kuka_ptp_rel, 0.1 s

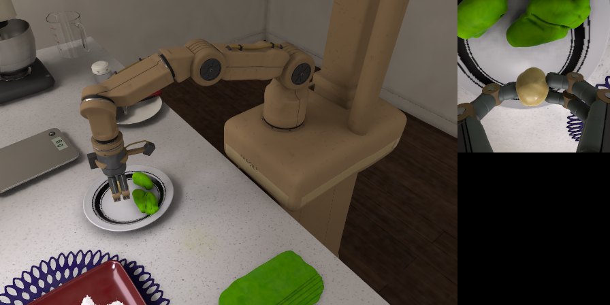R joints 8 66 40 -25 85 -109, 496 -58 61, 3 -1 -100, 23 97 0, 22, tips 0 -20 108, 10 17 109, -10 16 109. Torso joints 523. Camera 633 530 654, -45 -60 -66, -80 60 0

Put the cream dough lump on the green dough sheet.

PTP_REL {A1 -1.17, A2 -2.17, A3 4.18, A4 0.92, A5 -2.51, A6 1.10}
GRIP(19.2)
